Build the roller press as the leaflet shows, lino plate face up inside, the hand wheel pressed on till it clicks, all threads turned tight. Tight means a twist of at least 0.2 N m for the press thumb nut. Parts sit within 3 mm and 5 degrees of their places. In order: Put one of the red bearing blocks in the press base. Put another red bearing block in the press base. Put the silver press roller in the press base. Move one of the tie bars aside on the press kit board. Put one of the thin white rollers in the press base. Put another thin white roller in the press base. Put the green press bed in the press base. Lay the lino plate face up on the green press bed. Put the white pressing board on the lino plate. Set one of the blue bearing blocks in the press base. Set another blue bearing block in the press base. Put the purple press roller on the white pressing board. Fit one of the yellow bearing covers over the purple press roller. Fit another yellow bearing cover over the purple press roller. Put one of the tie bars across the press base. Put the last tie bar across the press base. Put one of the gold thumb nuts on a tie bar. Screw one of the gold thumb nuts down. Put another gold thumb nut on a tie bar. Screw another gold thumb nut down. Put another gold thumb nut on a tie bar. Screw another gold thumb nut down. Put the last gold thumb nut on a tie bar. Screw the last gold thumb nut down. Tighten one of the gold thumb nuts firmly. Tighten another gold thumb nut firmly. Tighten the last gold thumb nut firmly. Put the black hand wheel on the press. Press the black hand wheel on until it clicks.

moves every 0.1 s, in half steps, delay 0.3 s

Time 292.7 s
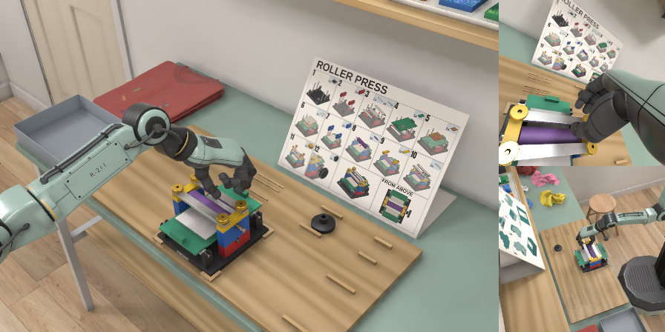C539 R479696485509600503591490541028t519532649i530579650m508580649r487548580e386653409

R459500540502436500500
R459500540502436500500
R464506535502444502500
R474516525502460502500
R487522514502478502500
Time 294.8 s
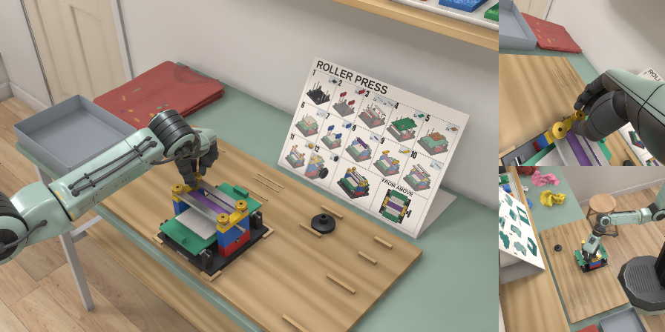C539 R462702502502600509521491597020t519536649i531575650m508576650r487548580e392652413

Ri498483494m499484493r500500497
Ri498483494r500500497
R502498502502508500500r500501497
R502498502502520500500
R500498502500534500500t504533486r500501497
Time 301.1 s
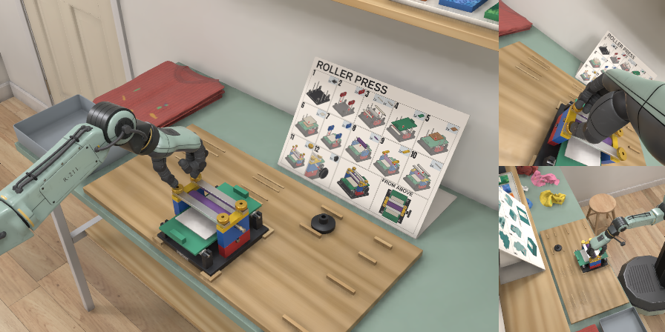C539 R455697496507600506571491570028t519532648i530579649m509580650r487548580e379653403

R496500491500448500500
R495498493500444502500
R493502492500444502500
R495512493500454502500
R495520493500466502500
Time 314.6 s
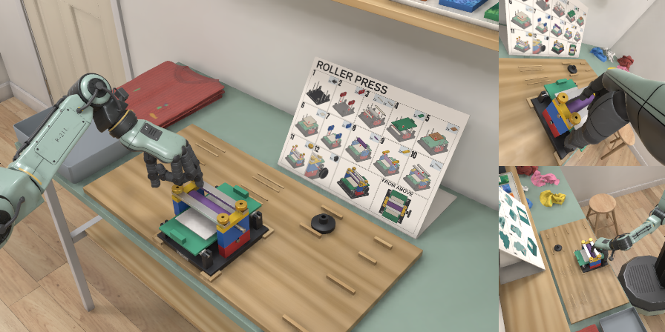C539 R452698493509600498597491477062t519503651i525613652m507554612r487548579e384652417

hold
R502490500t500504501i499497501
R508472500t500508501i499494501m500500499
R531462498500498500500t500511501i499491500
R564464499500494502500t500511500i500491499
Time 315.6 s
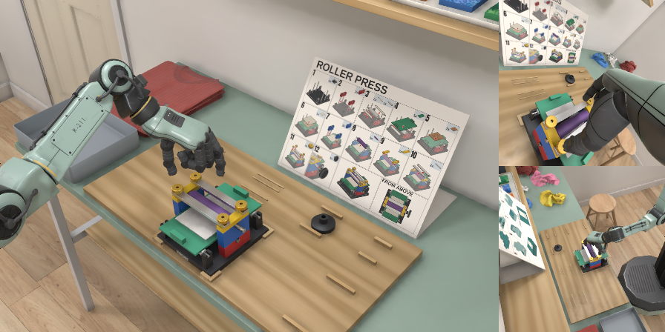C539 R467689493508600499598492482058t519504649i519610650m507553590r487548579e389651421

R601496497502492500500t500510500i500490500
R603498497502492500500t500509500i500490500
R603498495500492500500t500509500i500489500
R601498497500490500500t500498500i500499500
R601498497502490500500t501507499i501491499m500500499r500501499
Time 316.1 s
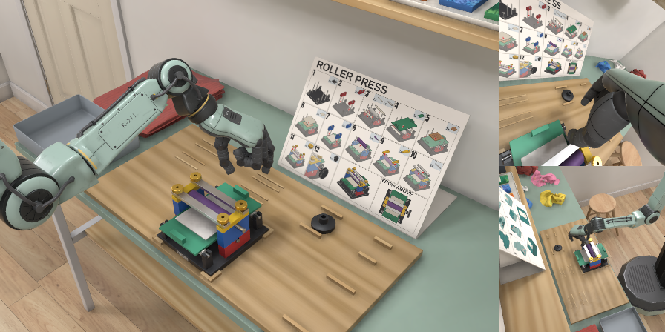C539 R495689492505600499599495489034t519520649i519594650m507553590r487548579e402647428

R599498496502492500500t500499500i500499500m501500500r500501500
R597496498502492498500t500504500i500496500r500500501
R582498497502494498500t500500501i499500500m500500501
R560498498500496500500t501514497i502487497m500500498r500500499
R535498499t500501500i500499500m499500500r500501500
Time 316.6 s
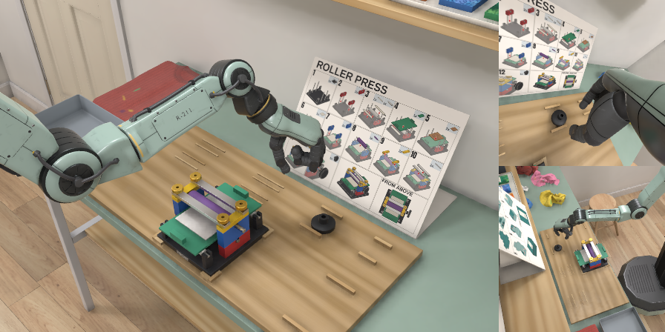C539 R522688490503600499600497498024t520526648i520585650m508552589r487549579e420639434

R515498499500498498500t500501500i500501501r500501500
Rt501510498i501492499m500500499r500500498
R498500502t500499500i500501500m500500501r500499500
Rt499496501
hold
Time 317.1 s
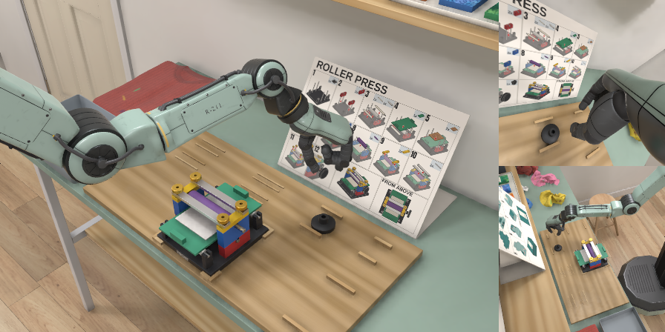C539 R534688490503600500600497501017t520531648i520582650m508552589r487549579e431631437

R500502500i499502501
R500502500t500499500
hold
hold
hold
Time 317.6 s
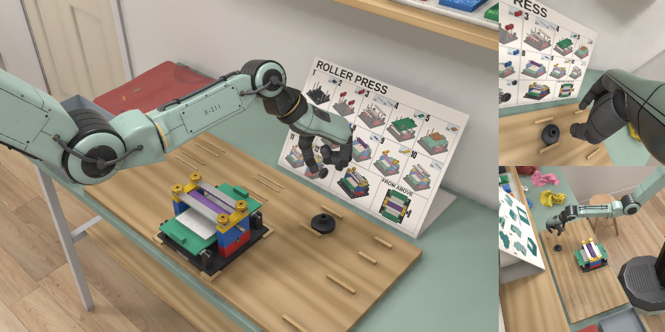C539 R534688490503600500600497501019t519530649i520583650m508552590r487548579e430632437

R500508500e500506500
R500522500e500520500
R500536500e500534500
R500546500e500540500
R500548500e500540500
R500546500e500540500
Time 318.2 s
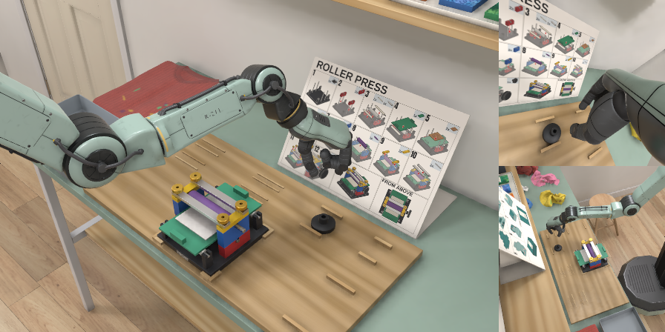C539 R534693490503600500600497501019t519529649i520583650m508552590r487548579e430636437

R500540500e500540500
R500538500e500540500
R500538500e500540500
R500540500e500540500
R500538500e500540500
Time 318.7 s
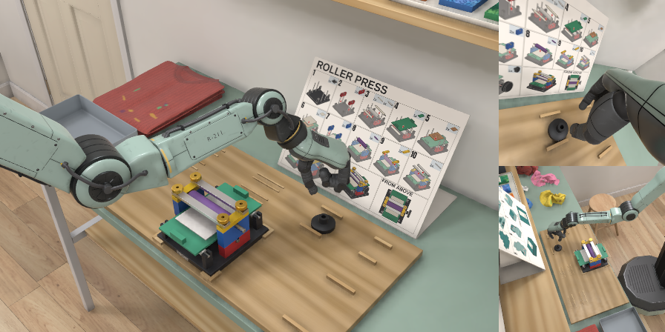C539 R534704490503600500600497501019t519529649i520583650m508552590r487548579e430644437

R500538500e500540500
R500538500e500540500
R500530500e500540500
R500516500e500530500
hold
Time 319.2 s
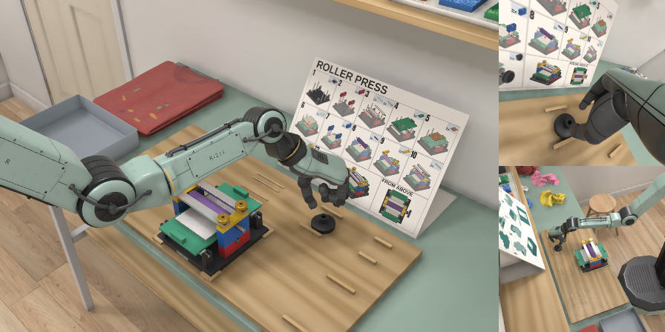C539 R534716490503600500600497501019t519529649i520583650m508552590r487548579e431658437

hold
hold
hold
R500502500
R500512500
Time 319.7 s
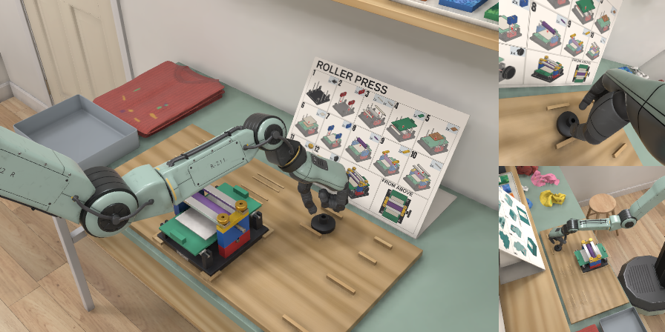C539 R534718490503600500600497501019t519529649i520583650m508552590r487548579e430661437

R498528500
R498534500
R498532500
R500520500
R500508500
hold
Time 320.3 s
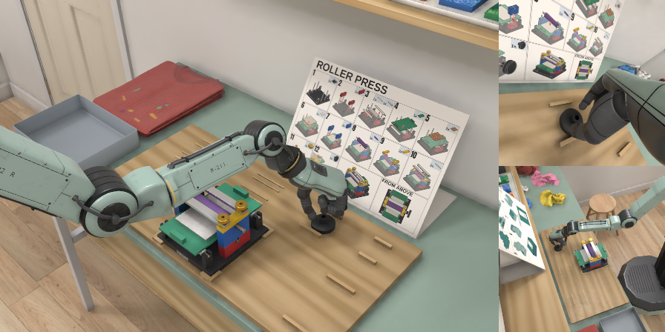C539 R534724490503600500600497501019t519529649i520583650m508552590r487548579e431661437

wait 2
Rt500502500i500497500
Rt500505500i500494500
Rt500505500i500494500
Rt500505500i501494500
Rt500505500i501493500
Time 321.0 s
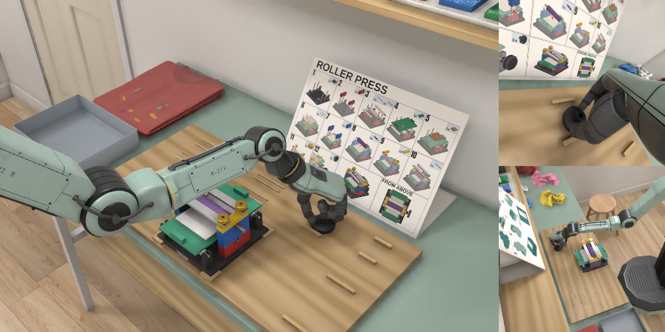C539 R534725490503600500600497501017t519530649i520582650m508552590r487548579e431661437

Ri501493500
Rt500505500i500497499
Rt500505500
Rt500504499i501493498
Rt501508497i502488497m500500497r500501498
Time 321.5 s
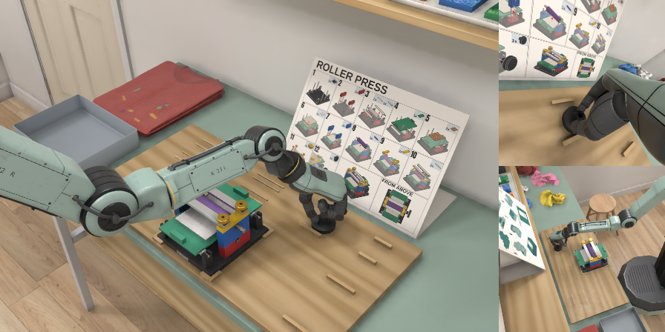C539 R534725490503600500600497501008t519536649i521574651m508552590r487548579e431661437

Rt501512496i503483496m500499496r500500496
Rt501513496
Rm500500496r500500497
Rm500500496r500500497
R500500500m500500496r500500497
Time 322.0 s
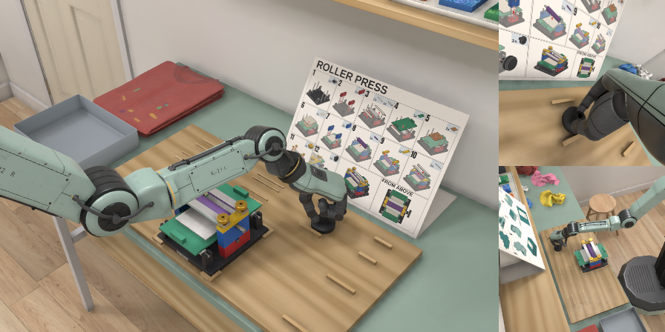C539 R534725490503600500600497501006t519537649i522572651m508552587r487548577e431661437

R501490496m500500496r500501497
R502476488m500500496r500501497
R512474462
R518484432m500500497r500501497
R522502427
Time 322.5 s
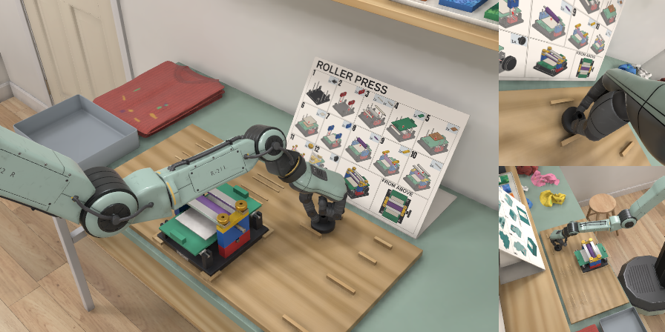C539 R534724489503600500600497501006t519537649i522571651m508552581r487549572e430661437

R519518439t502513496m500501498r500501498
R512522464
R502518488m500502499r500502499
R500510498
R500504500
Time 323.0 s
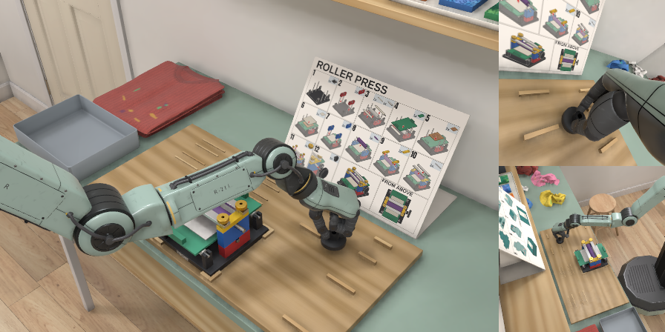C539 R538723473503600500600497501006t520537649i522571651m508553577r487550568e430664429

hold
hold
Rt500507499i500493498
Rt500501500i500501500
Rt500499500
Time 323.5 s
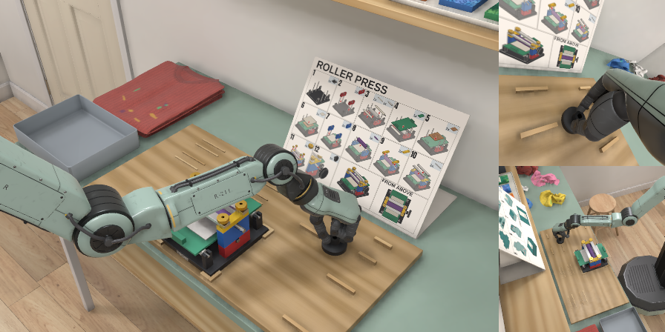C539 R539725473504600500600496501007t520537649i522571651m508554576r487552567e430665429

hold
Rt500499500i500501500
Rt500499500
Rt500495500i499505500m500500501r500500501
Rt500490500i498512499m500501504r500498505
Rt500489499i498513498m500498508r500499506
Rt500493500i499507499m500496507r500499506
Rt499500500i499500500m500499507r500499506
Rt500504501i500497501m500500506r500498505
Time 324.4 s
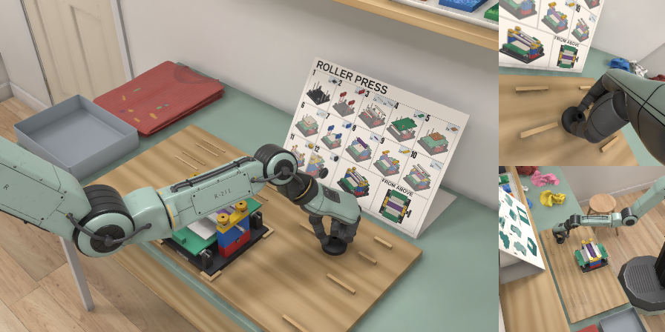C539 R539725473503600500600497501020t520528649i521581650m508555579r487551571e430665429

Rt500505500m500501504r500498504
Rt500504500
R500492500m500500501
R500480500r500500501
R500472500
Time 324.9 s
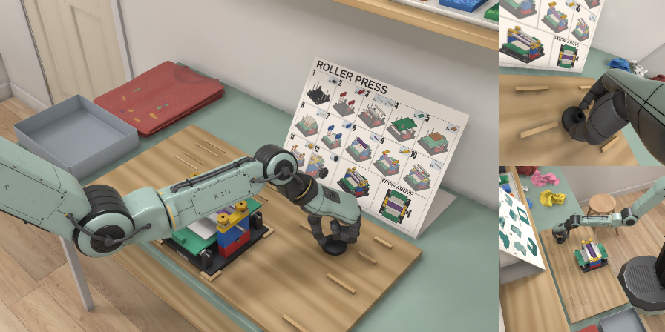C539 R539725473503600500600497501020t520528649i520583650m508552589r487548579e430665429

R500472500
R500480500
R500490500
hold
hold
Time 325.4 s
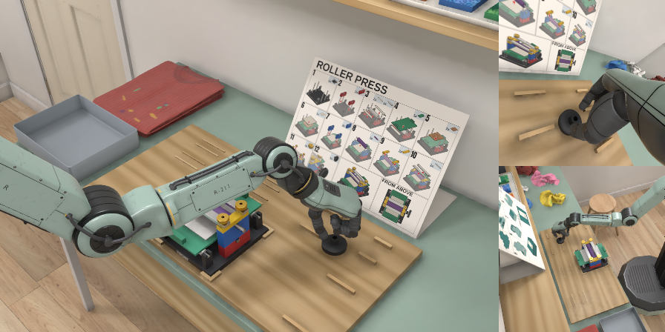C539 R539720473504600500600496501019t520529649i520583650m508552589r487548580e430665429

hold
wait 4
R500498498510500500500t500497500i500503500
R501498494522498503500t500494500i500506500
R500502490534496505500t500491500i499509500
R500502490544496505500t500489500i499510500
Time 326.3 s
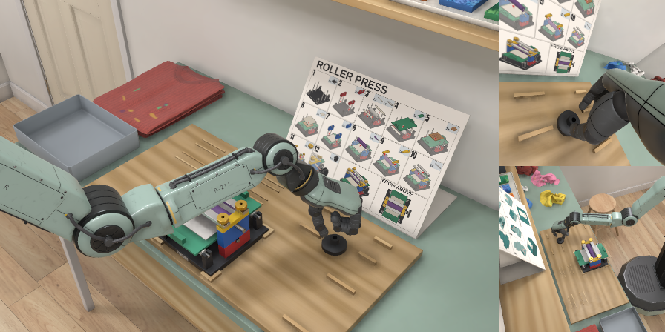C539 R539719473503600501600497501019t520529649i520583650m508552589r487548580e430665429

R500502490550494504500t500489500i500511500
R500502490552494505500t500492500
R502502490550496504500
R502504490546496504500
R502506490544496505500
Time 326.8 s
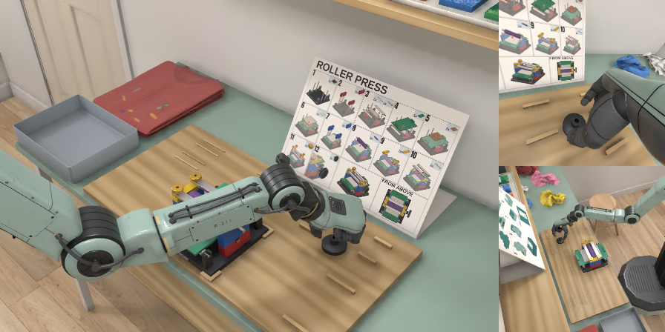C539 R539719472499593537600499505040t519515649i520597650m508552589r487548580e428668419

R502508492542496505500
R501512494538496504500
R501522496528498502500
R501524496518500502500
hold
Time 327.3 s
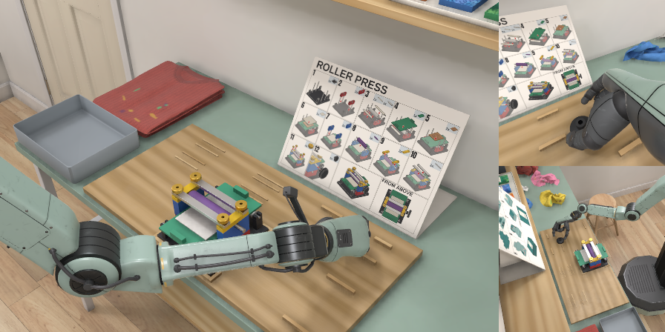C539 R539719472493570571600500509044t519513649i520600650m508552589r487548580e429669411

hold
hold
R498500500
R498508500
R498524500
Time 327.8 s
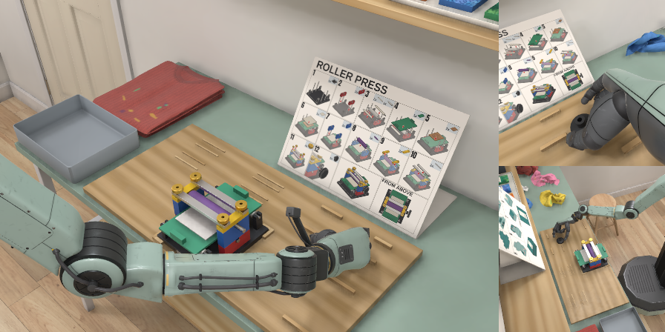C539 R539722471492562578600500510044t519513649i520600650m508552589r487548580e431668409

R500534502
R500534502
R498524500
hold
R498506500500500500500
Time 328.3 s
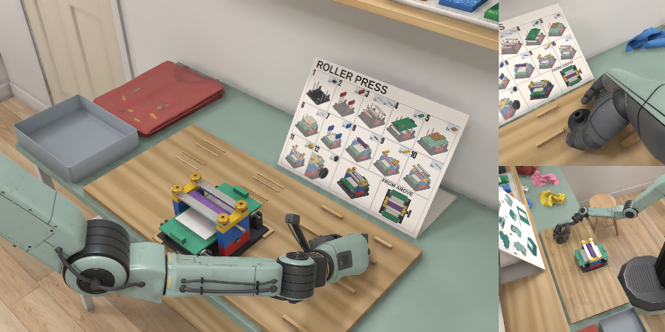C539 R539728472492562578600501510044t519513649i520600650m508552589r487548580e433667410

hold
hold
Rt499505500i499499500
Rt499507500i499496500
hold
Rt499505500i500496500
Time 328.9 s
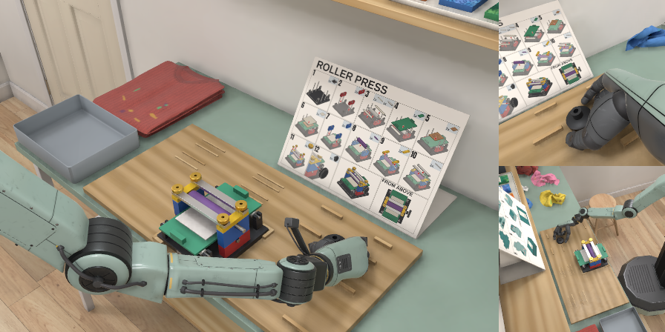C539 R539729472493562578600500510043t520513649i520599650m508552589r487548580e434666410

Rt499504500i500496500
Rt499504500i500495500
Rt499504500i500494500
Rt499504500i500494500
Rt499502499i500497499
Rt500507499i501493499m500500498r500501498
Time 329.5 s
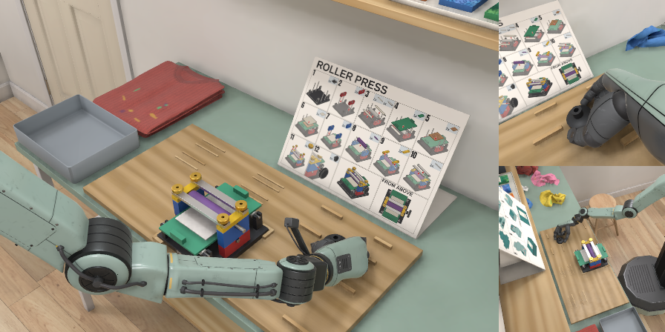C539 R539729472493562578600500510034t520520649i519594651m508552589r487548580e434666410

Rt500512498i501488498m500500496r500500496
Rt500513498i501487498
Rt500514498i501487498m500500496r500500496
Rm500500496r500500497
R498496500m500500496r500500497
R498478500m500500496r500501497
R500456500
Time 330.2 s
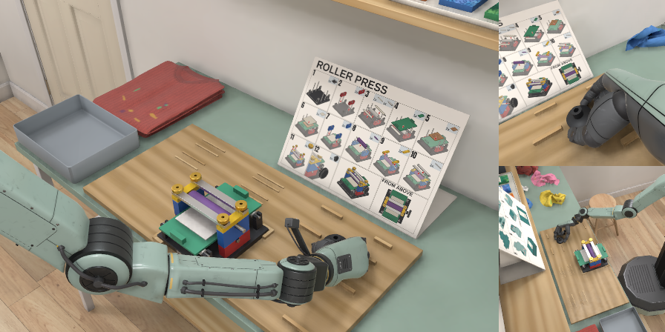C539 R539729472493562578600500510031t520521649i520591650m508552584r486549575e434666410

R500442500i502487498m500500496r500501497
R494442501496496499500
R486448499482488496500m500501497r500501497
R477462495469480493500
R471476494461476492500
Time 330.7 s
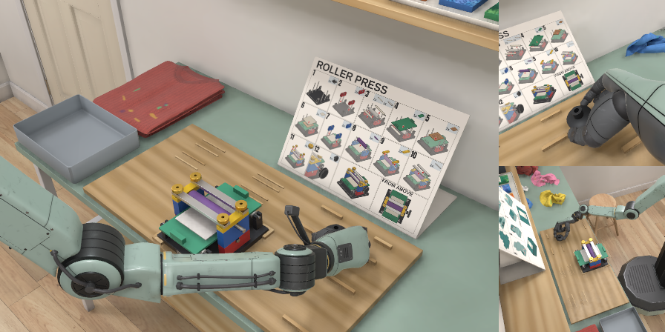C539 R538720471492562578600500510031t520521649i519591650m508552578r486550570e430668409

R466486495458474493500m500501499r500501499
R464490495457472493500
R467490493455472490500
R464492495455472490500
R464492495455474492500
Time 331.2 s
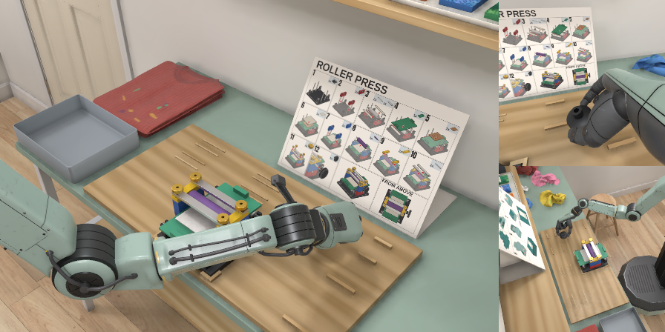C539 R531713469484584552596500528032t520521649i519591650m508554576r486551568e427670411

R464492495455474492500
R462492496455472492500
R462496498455472492500
R462496496455472492500
R460496496455472492500
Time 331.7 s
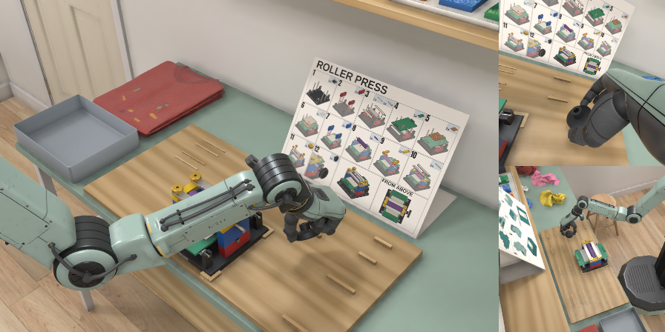C539 R521711465485598509587509549032t520521649i519591650m508554575r486551567e426670416

R460496496455472492500
R460498496454472494500
R460498496454474494500
R460500496455474492500
R458500497457474493500
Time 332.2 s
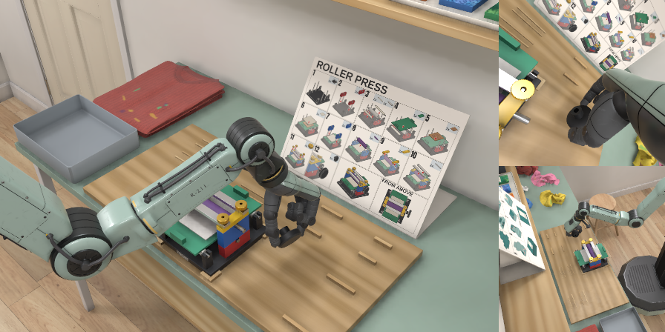C539 R511710462496594465574526562032t520521649i520591650m508554575r486551567e421671422

R452504504460476494500
R452510514468480495500
R459514522480488496500
R469510520490496498500
R483506511
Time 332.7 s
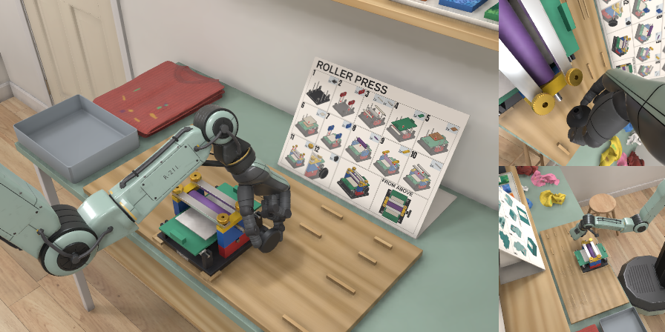C539 R499709461515571432561548563032t520521649i520591650m508554575r486551567e411674427

Rt502514498
hold
hold
R495500505502498502500
R488498510
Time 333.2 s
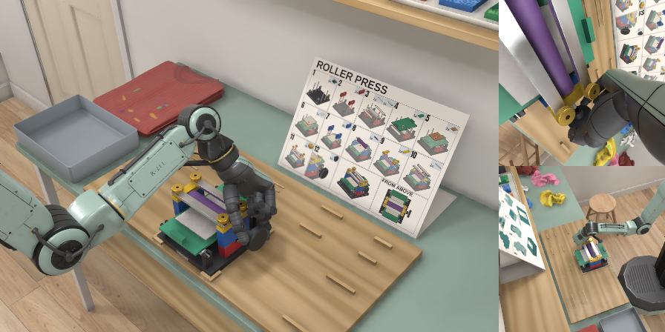C539 R495711463517568429560550562032t520521649i520591650m508554575r486551567e408675428

R488498510
R490500508
R492500507
R492500507
R495498505
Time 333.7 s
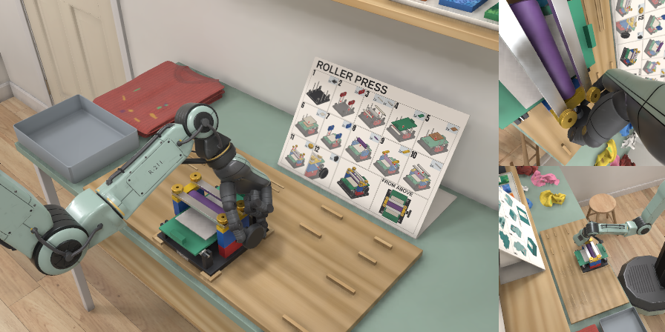C539 R493711465517569430559550563032t520521649i520591650m508554575r486551567e408675429

hold
hold
R500500500
hold
hold
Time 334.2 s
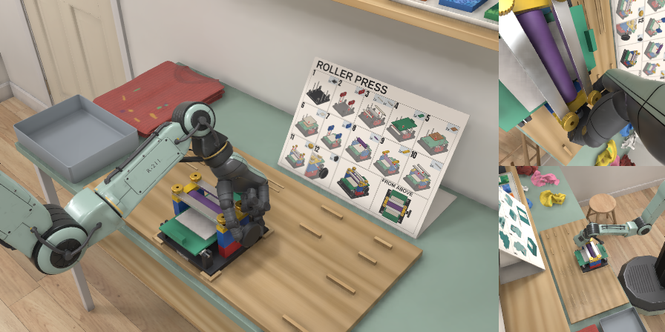C539 R491711466517569429559550563032t521521649i520591650m508554575r486551567e407675429

Rt501510499i501490499
R500500500t500503500i500497500
Rt500499500i500501500
hold
Rt500499500i500501500
hold
Rt500497500i500503500
Rt500494500i500506500m500499504r500499503
Rt499495500i500505500m500498508r500499506
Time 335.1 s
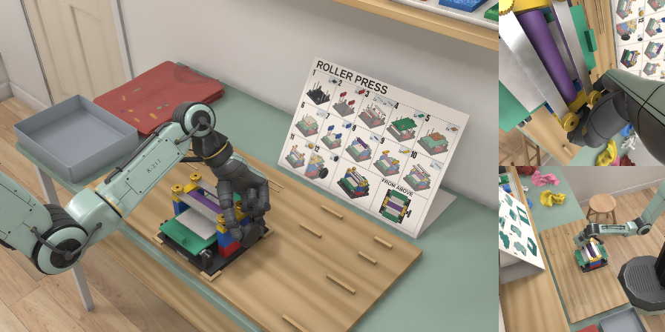C539 R491711466517569429559550563035t521520649i519593650m508554575r486552567e407675429

Rm500499510r500499506
Rm500499508r500499507
R502500498503504505500m500500506r500499506
R502498498508508510500r500498505
R505498497512510513500
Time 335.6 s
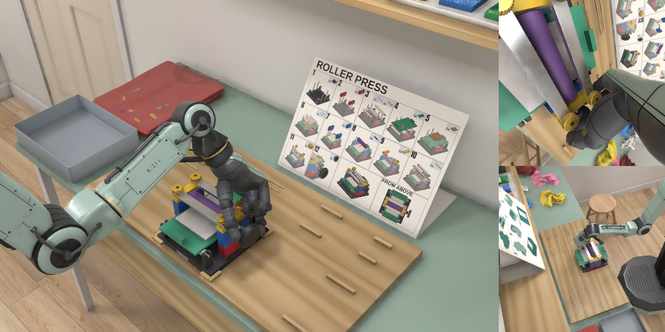C539 R491711466517569429559550563042t520514649i519598650m508552583r486550573e407675429

R505500495512510513500
R505500497512510513500m500500501
R505498497512512513500
R505500497512512513500
R505500497514510513500
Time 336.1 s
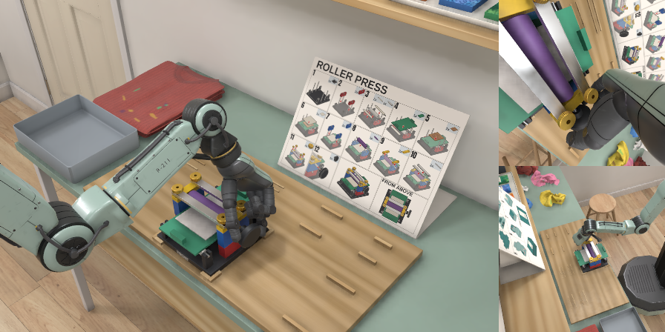C539 R492711466506575434559550563042t520514649i519599650m508552589r486548579e411674429

R505498497514510513500
R505498495512510513500
R505500495512510513500
R505500495512512513500
R505500497512512511500
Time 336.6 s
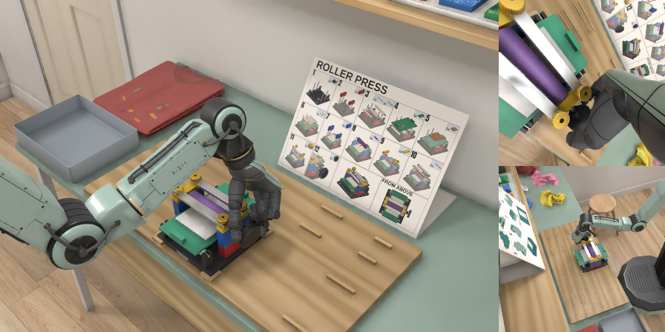C539 R492711466491582444560550563042t520514649i519599650m508552590r486548579e416672429

R503500497510508508500
R500500498505504505500
R500500498502502502500
R500500500
hold
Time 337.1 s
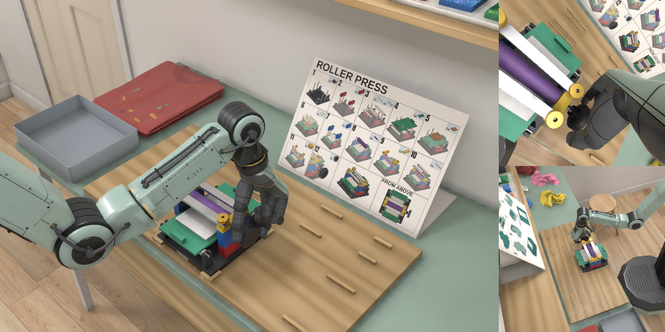C539 R493711465477586454560550562042t519514649i519599650m508552590r486548579e421670427

Rt500502500i500499500
Rt500505500i500495500
hold
Rt500505500i500495500
Rt500504500i500495500
Rt500504500i500494500
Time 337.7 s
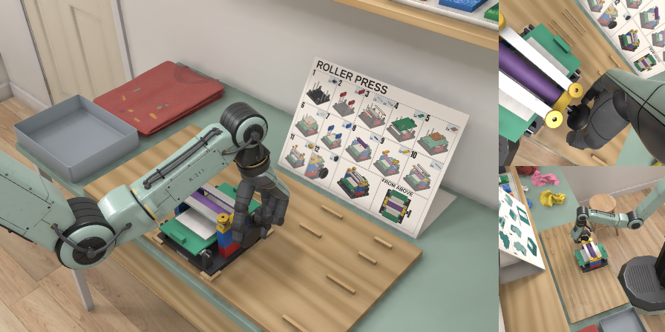C539 R493711465475586455560550562038t520517649i519596650m508552590r486548579e421670427

Rt500499500i500499500
Rt501512498i502487498m500500498r500501499
Rt502526495i504474494m500499496r500500497
Rt503536491i505465490r500500496
Rm500500496
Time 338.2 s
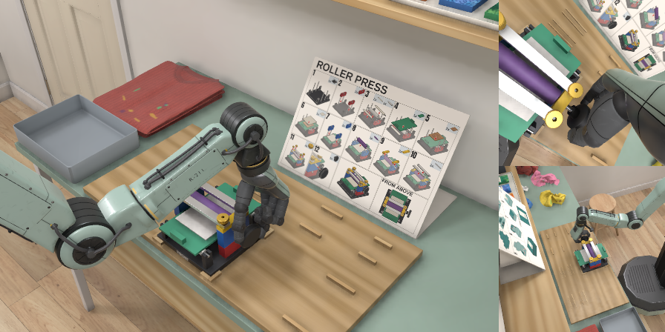C539 R493711465476586455560550562033t519519649i519592650m508552590r486548579e421670427

Rt503536490i505464489m500500496r500500497
Rm500500496r500500497
Rm500500496r500501497
Rm500500496r500501497
hold
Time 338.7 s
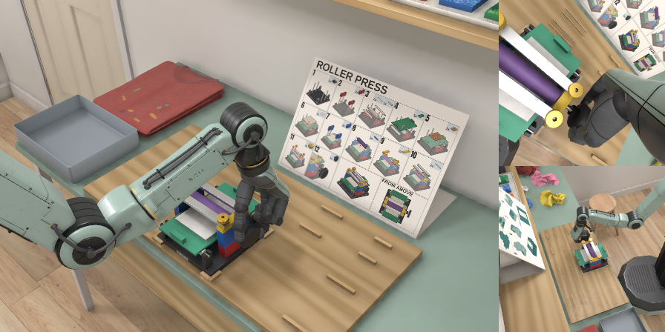C539 R493711465475586455560550562029t520522649i519590650m508552583r486548574e421670427

R500500500497498497500m500501497r500501497
R500500502495498495500
R498498502495498495500
R498498502495498495500m500502498r500501498
R500500502493498492500
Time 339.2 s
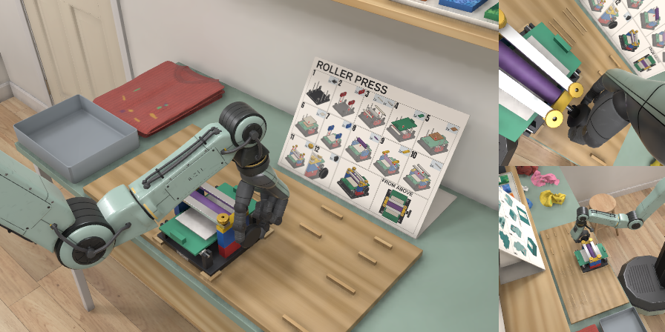C539 R493711465477585453560550562030t520522649i519590650m508552578r486550570e421670427

R500498502493498492500
R500498502493498492500
R500498502495498495500
R497500503497498497500
R494500507
